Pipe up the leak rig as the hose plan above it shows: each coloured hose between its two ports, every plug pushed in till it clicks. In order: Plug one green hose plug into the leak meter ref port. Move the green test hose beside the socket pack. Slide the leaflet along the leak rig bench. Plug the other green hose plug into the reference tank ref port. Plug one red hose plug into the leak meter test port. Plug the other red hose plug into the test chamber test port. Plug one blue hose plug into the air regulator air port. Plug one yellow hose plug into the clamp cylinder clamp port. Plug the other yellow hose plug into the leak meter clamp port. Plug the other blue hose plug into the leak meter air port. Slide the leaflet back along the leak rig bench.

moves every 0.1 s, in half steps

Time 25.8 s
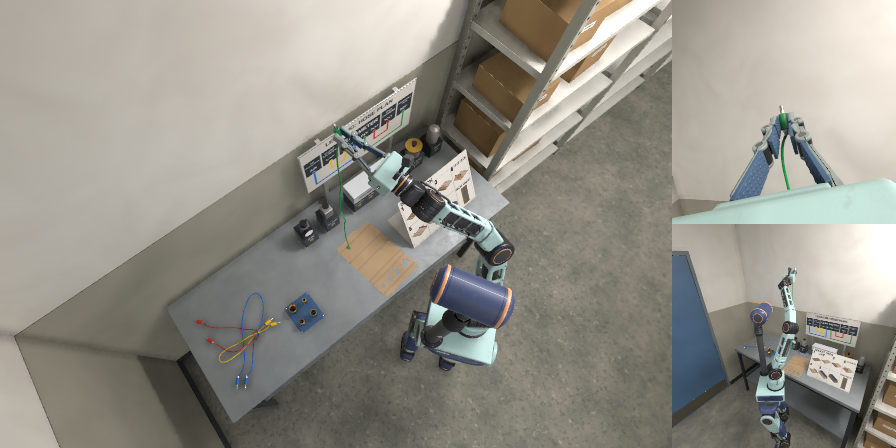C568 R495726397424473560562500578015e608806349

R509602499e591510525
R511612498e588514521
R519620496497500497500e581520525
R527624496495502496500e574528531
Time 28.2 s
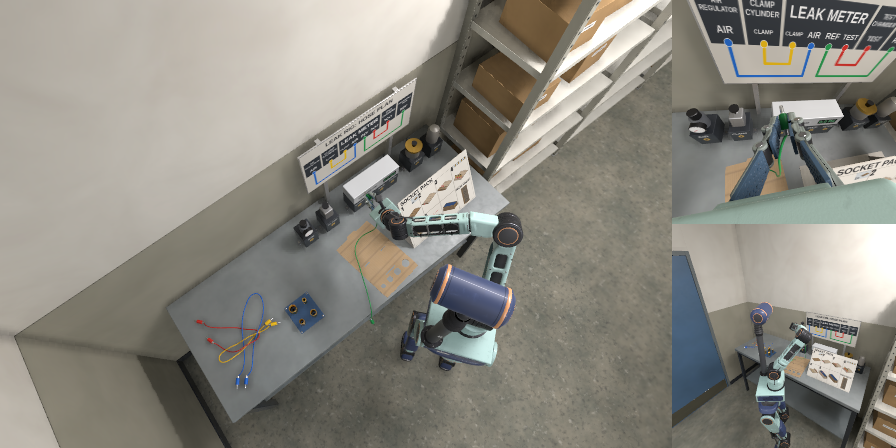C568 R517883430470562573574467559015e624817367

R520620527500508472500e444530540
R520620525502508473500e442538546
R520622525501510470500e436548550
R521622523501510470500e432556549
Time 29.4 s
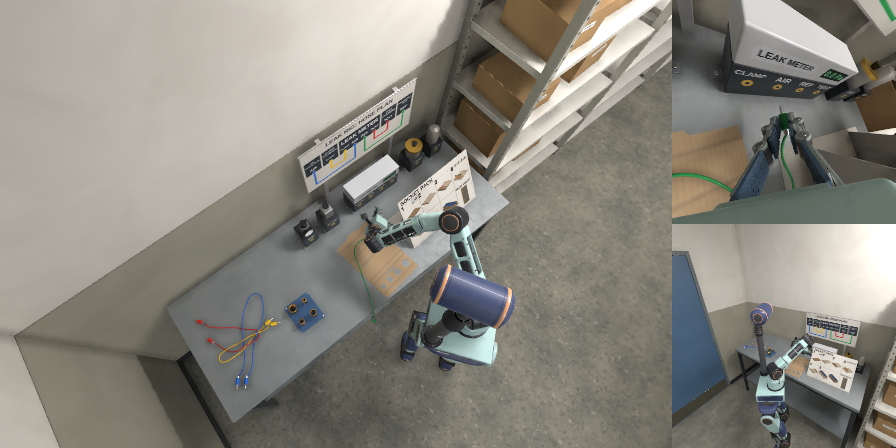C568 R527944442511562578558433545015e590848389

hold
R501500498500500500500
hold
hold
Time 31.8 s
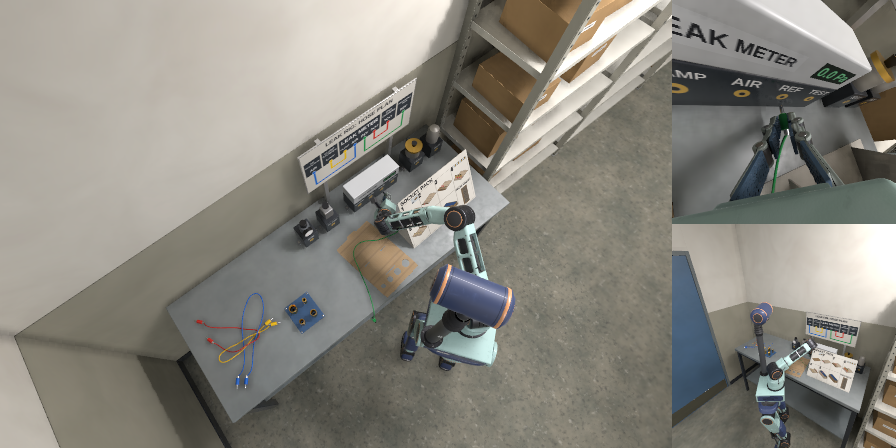C568 R538953465511562578558433545015e598856395

hold
hold
hold
hold
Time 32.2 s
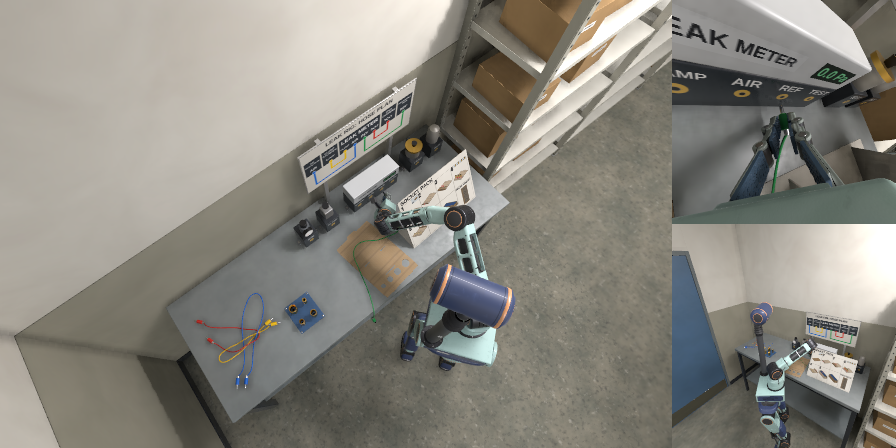C568 R538953465512562578558432545015e598856395

hold
hold
hold
hold
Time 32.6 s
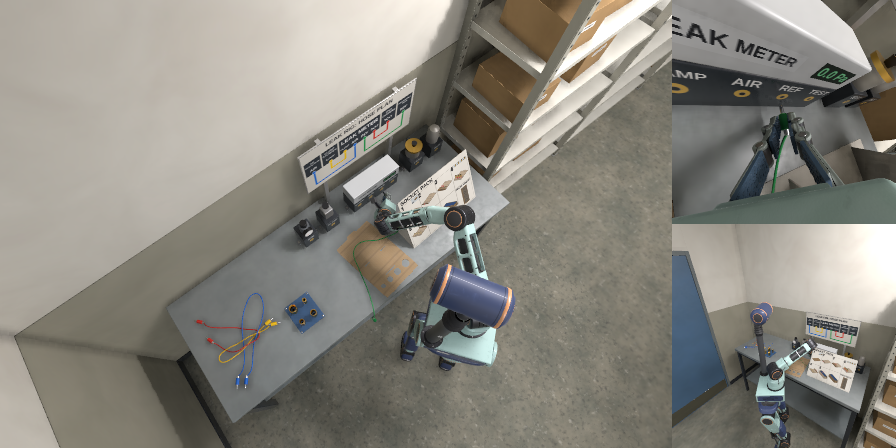C568 R538953465512562578558432545015e597856395

R499500502
R500498506
R500498511
R499498513
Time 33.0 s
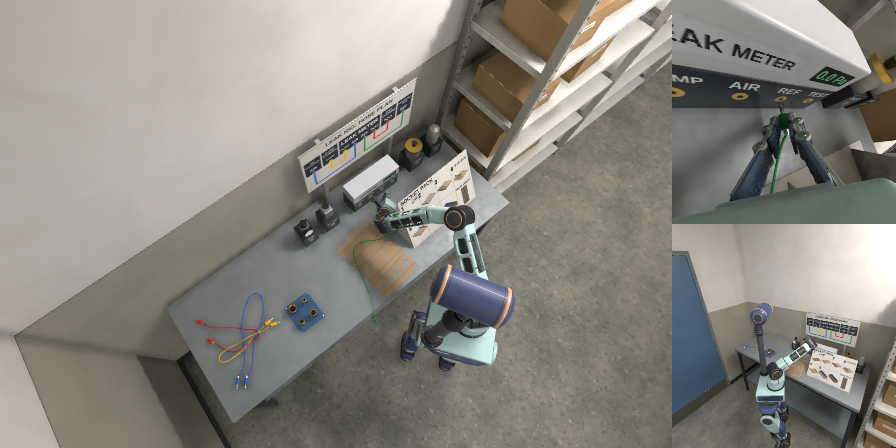C568 R538953467512562577558432545015e597856395

R498498512
R495498509
R495500509
R495500509
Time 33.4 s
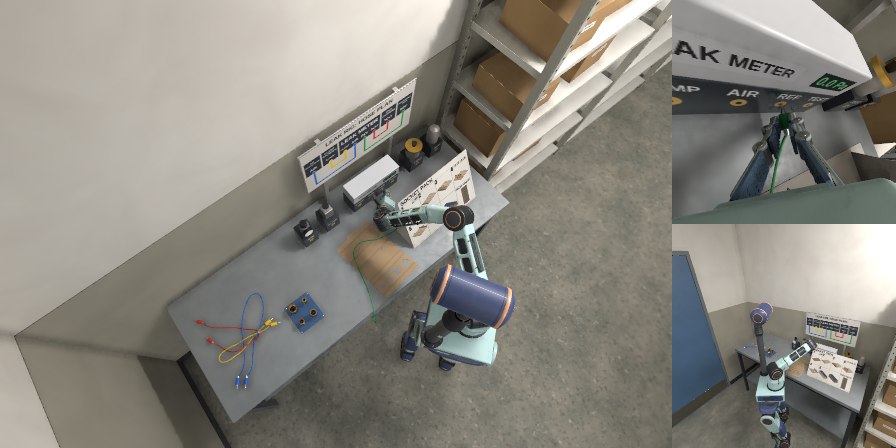C568 R537953469512562577558432545015e597857395

R494500510
R492500510
R492500510
R494502510
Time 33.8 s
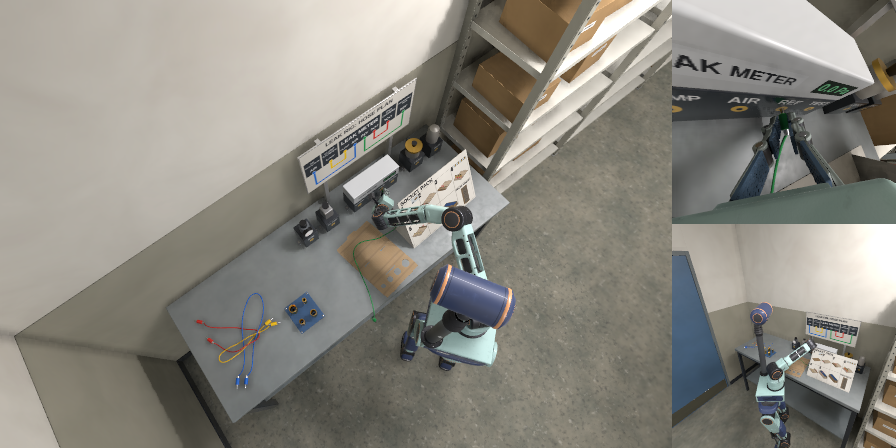C568 R536953471512562577558433545015e596858395

R493502512502498501500
R491500512
R491500513
R489500517e500512504
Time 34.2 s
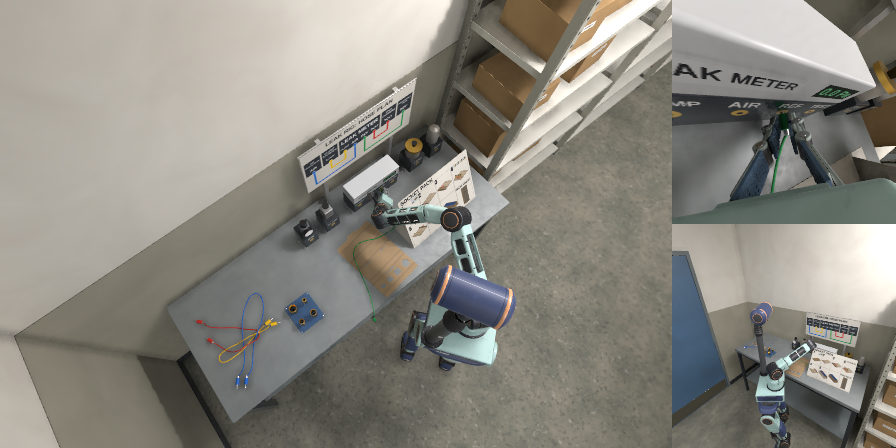C568 R535953472512562577558432545015e595859395

R486500518
R486500518
R499502502500500500500
R499502502501498503500
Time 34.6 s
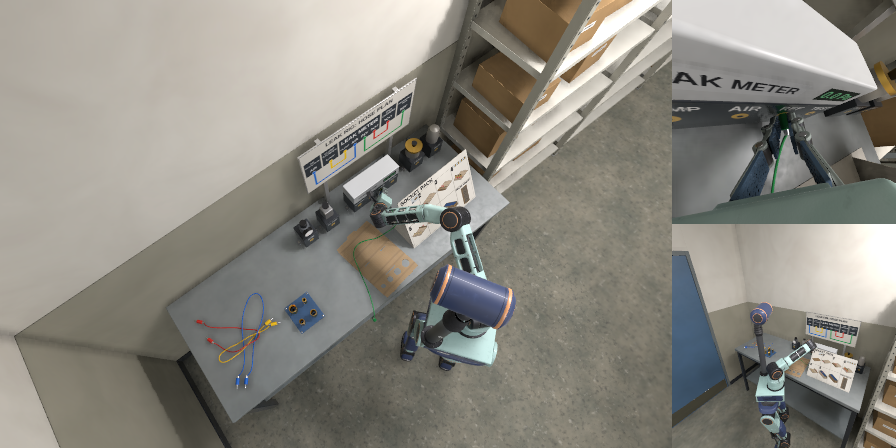C568 R535953473512562577558432545015e594860395

hold
hold
hold
hold
R501500498
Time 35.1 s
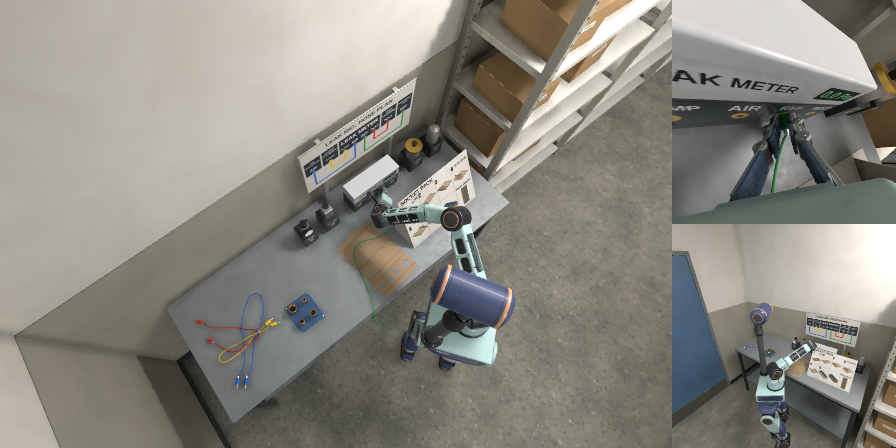C568 R535953473512562577558433545015e595859395

R501500496
hold
hold
R500500500
hold
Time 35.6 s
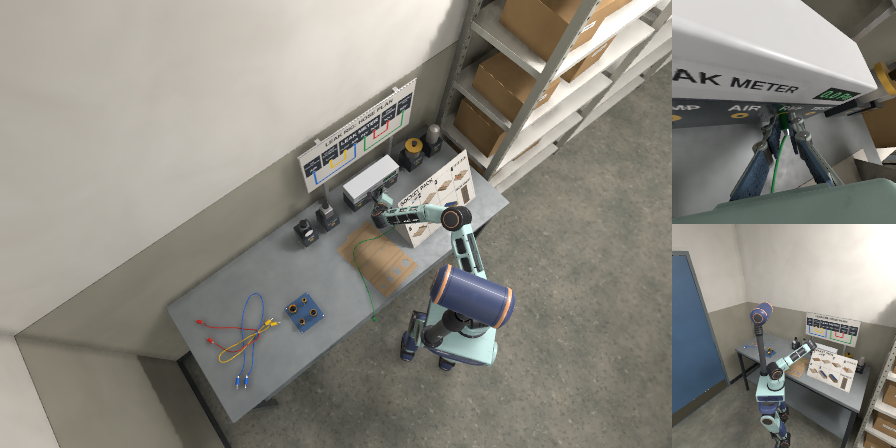C568 R535953473511562578558433546015e595859395

hold
hold
R501500498500500500514
hold
hold
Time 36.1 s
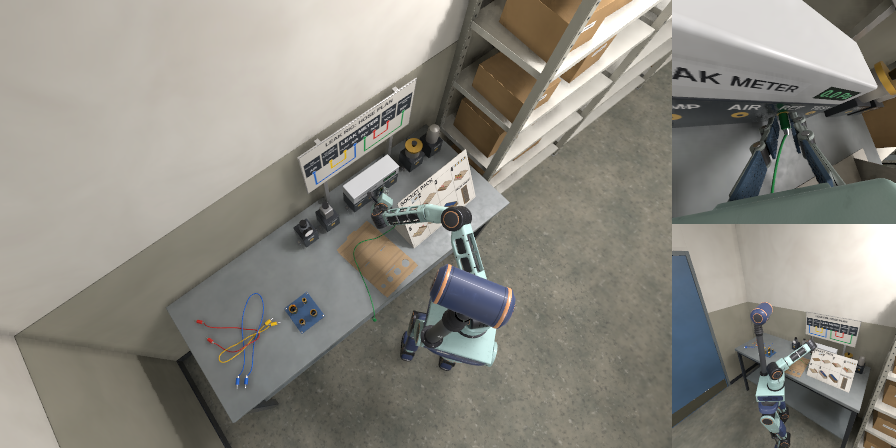C568 R535953472511562578558433546021e595859395

hold
hold
hold
R496492494
R490476477
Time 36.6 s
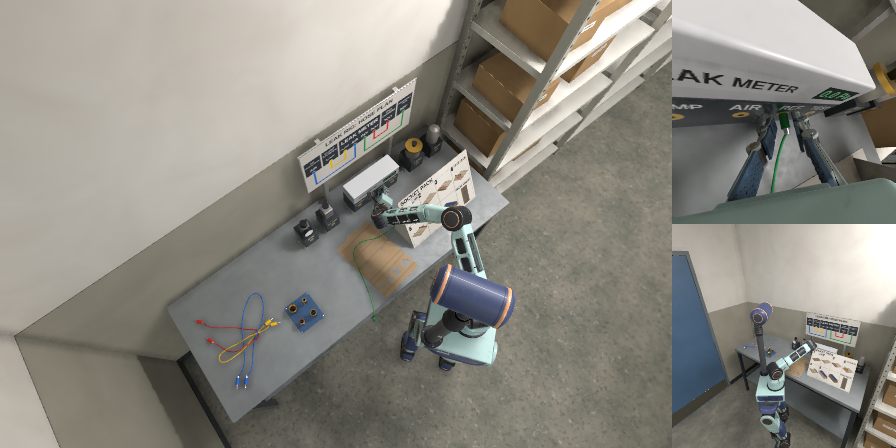C568 R534952471511562577558433546029e595859395

R485462451
R487454422497502501500
R496458400496504500500e502450477
R505466386496506500500e504454478
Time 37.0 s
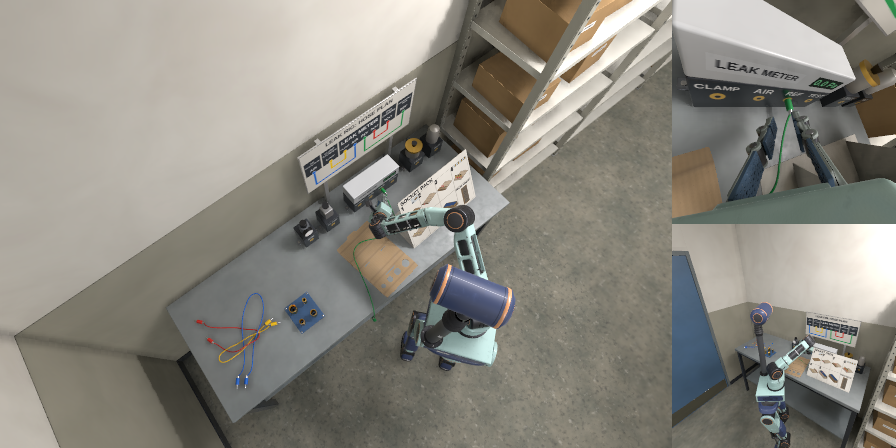C568 R532943453511564576560434546029e595849391

R510476384495508502500e500458477
R512480380492510503500e497460475
R513482377492510503500e494464476
R513484377492510503500e490468477
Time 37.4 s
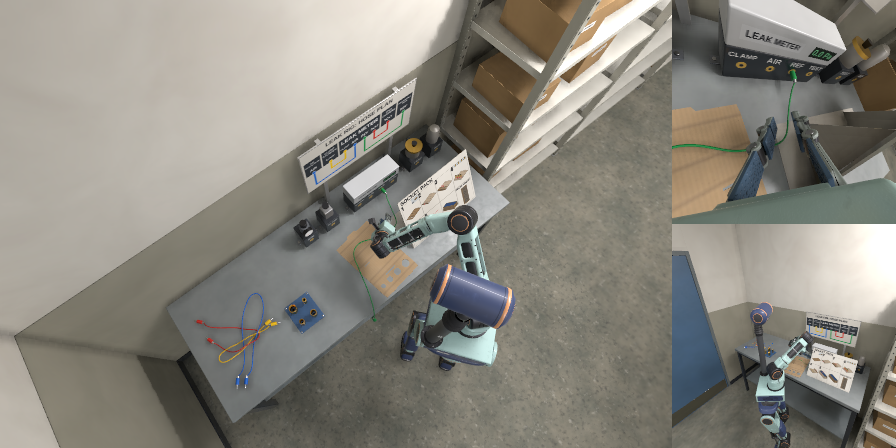C568 R535938427513567573564438545029e596840386

R511488378494510504500e485472477
R506488378493510506500e481478478
R503488377493510508500e478480479
R496490376492510510500e472484478
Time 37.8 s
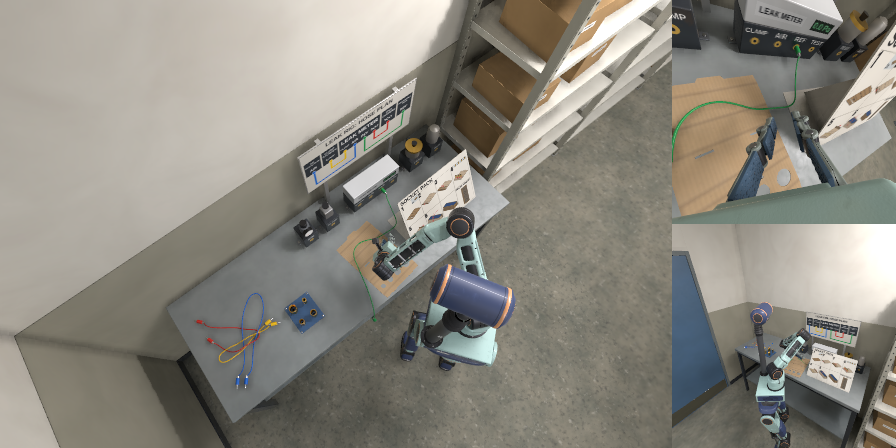C568 R536935400513571569571444544029e592834381

R492494377491510513500e467490479
R486496375490512515500e463494479
R484500376491512518500e457498479
R479506376489512522500e452502479
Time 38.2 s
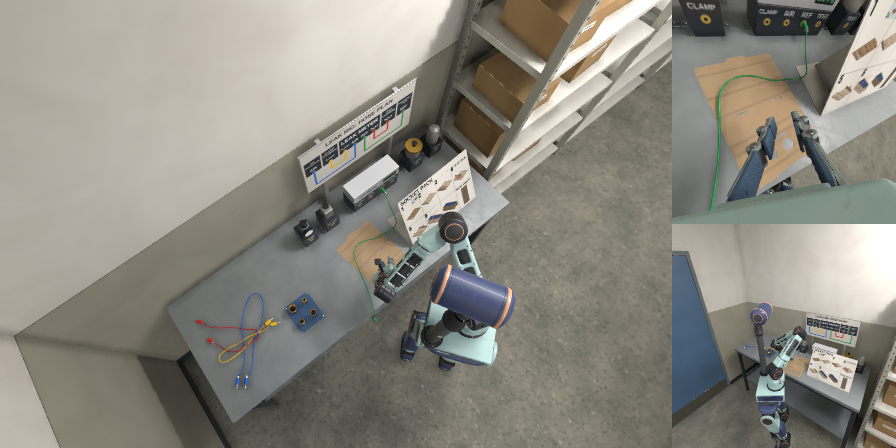C568 R533935373509576564580457541029e584832376

R477512377488512525500e448506478
R475520377487512527500e445510477
R473526380487512529500e443514476
R473532387486510531500e439518474
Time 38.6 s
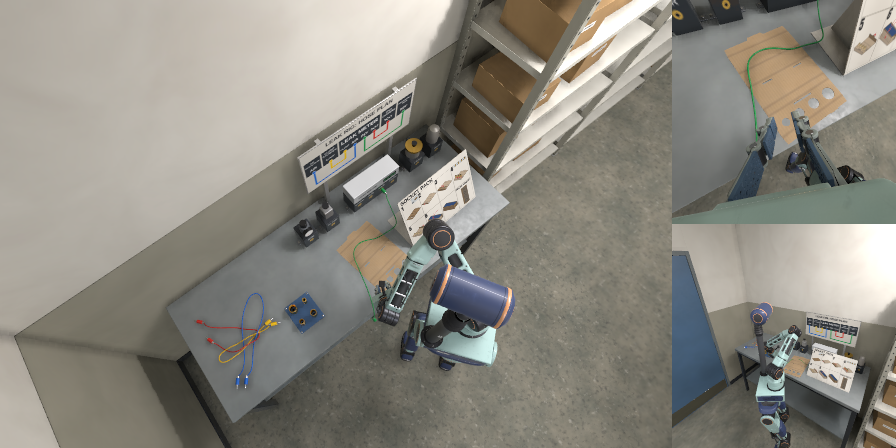C568 R527939347496582557591479537029e572834370

R476534401487506527500e442520473
R479534417489504524500e448522474
R484530436490502520500e459520478
R488520459494500515500e471516487
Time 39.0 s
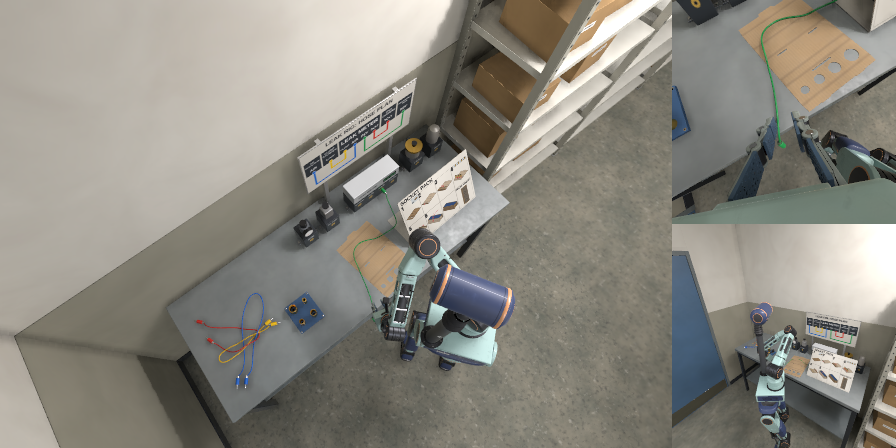C568 R523946331484584552594497535029e560838364

R492514477496500509500e484510492
R495508490e494504498
hold
hold
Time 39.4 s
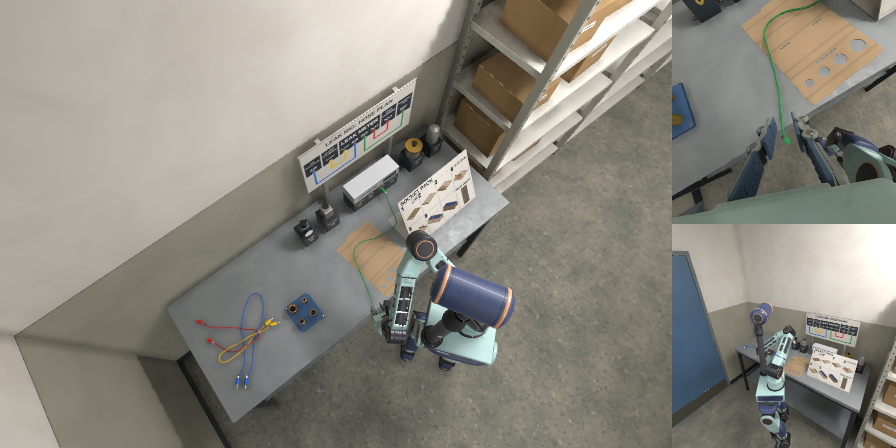C568 R522947329481584551594500535029e557840363

hold
hold
R491518513
R480536524
R478546528
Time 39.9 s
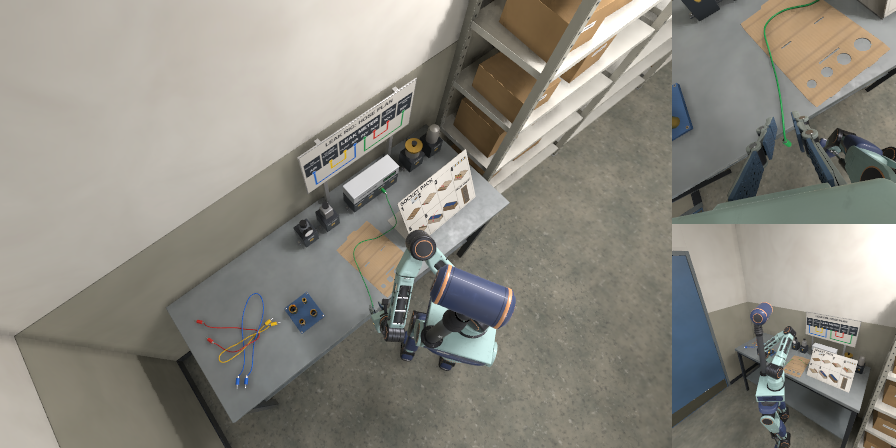C568 R521950331481584551594499535029e557842364

R482544523
R491538513
R495528507
R499514504
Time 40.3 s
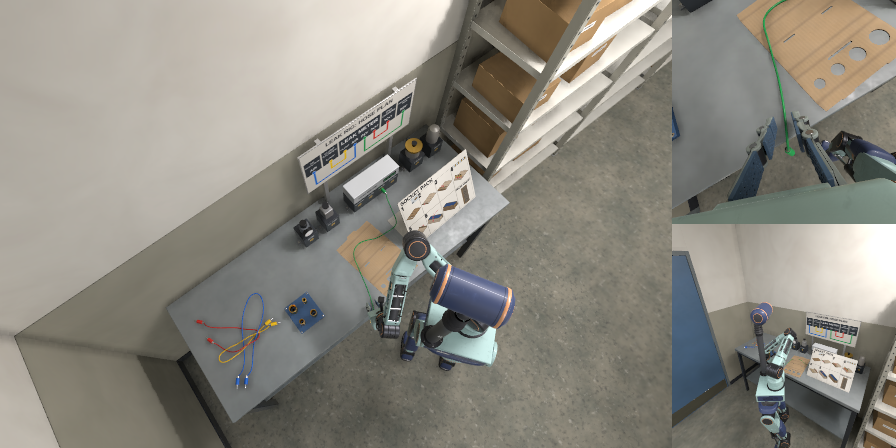C568 R518959335482584551594499535029e554847365

hold
hold
hold
hold
R500504500
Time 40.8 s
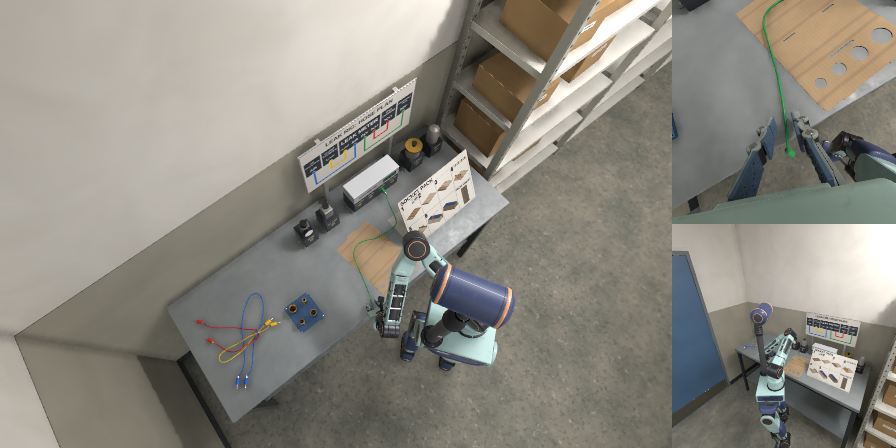C568 R517960335481584551594500535029e554848365

R500508500e496512505
R500510500
R500508500
R501508498
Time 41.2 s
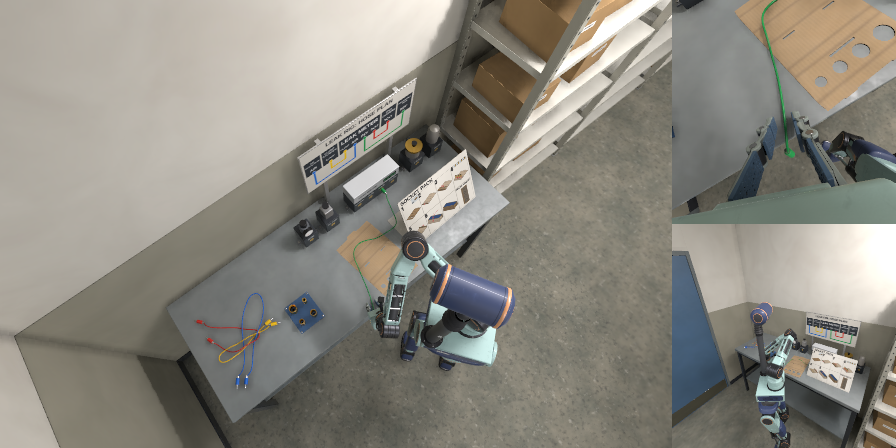C568 R517961335481584551594500535029e553850366

R500510500
R500510500
R500510500
R500500500
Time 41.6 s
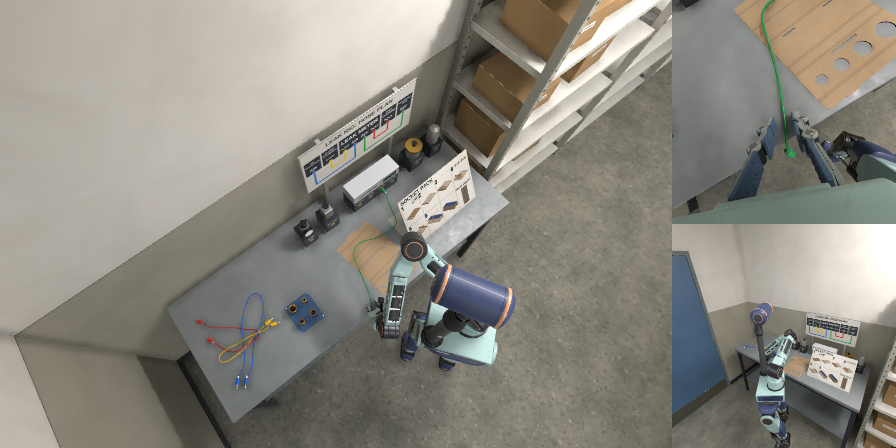C568 R517963335481584551594500535029e552851366

hold
hold
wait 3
R500498500
R500496500500500500471
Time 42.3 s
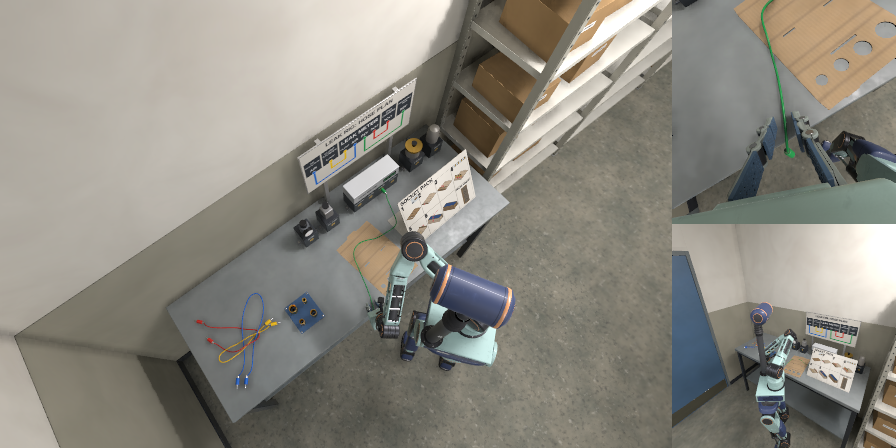C568 R517963335481584551594500535029e552850366

hold
hold
hold
hold
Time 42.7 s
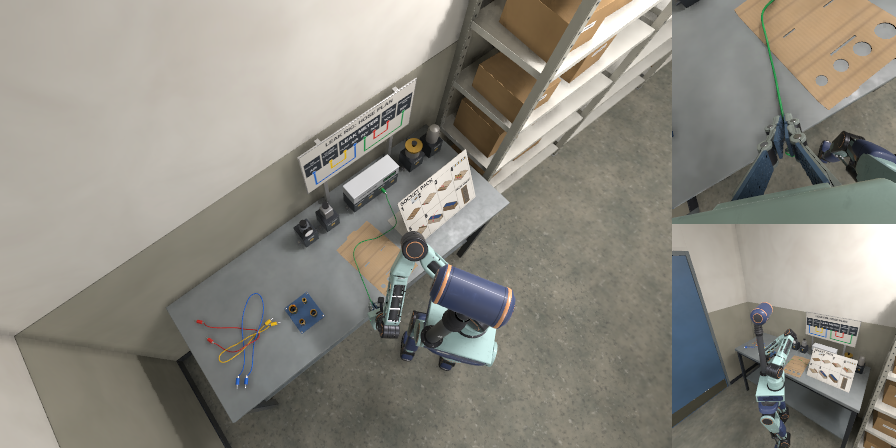C568 R517962335481584551594500535004e552850366

hold
hold
hold
hold
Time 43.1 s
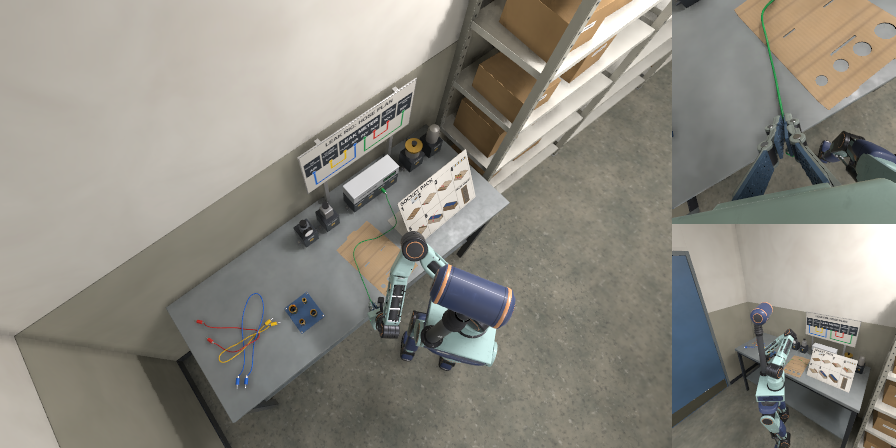C568 R517962335481584551594500535003e552850366

hold
hold
hold
hold
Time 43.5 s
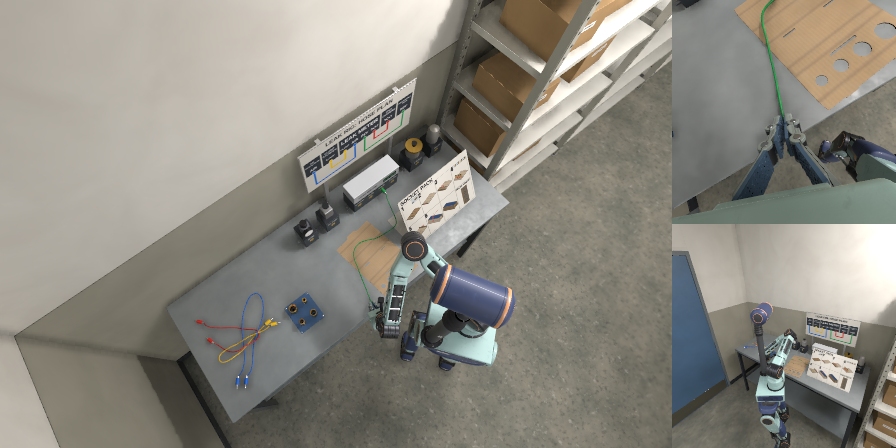C568 R517962335481584551594500535003e552850366

hold
hold
hold
hold
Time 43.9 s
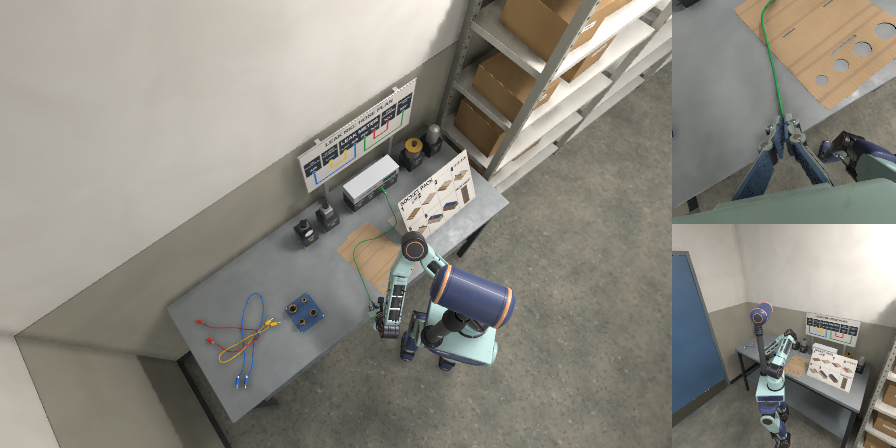C568 R517962335481584551594500535003e552850366

hold
hold
hold
hold
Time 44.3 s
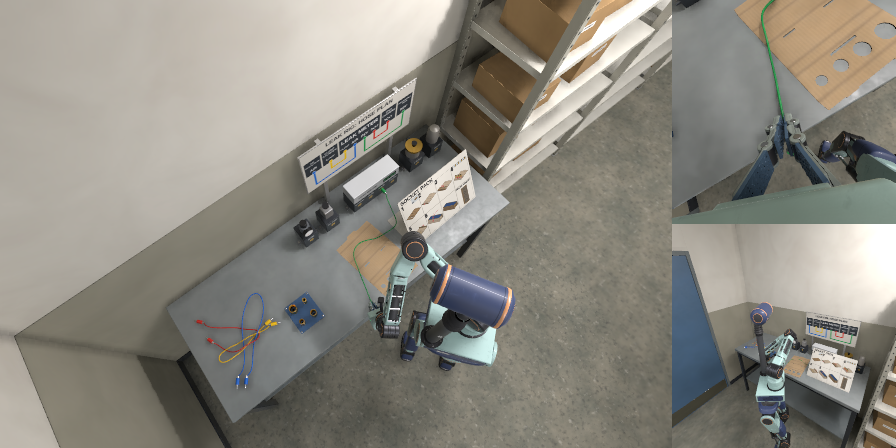C568 R517962335481584551594500535003e552850366

hold
hold
R505474498
R510446497
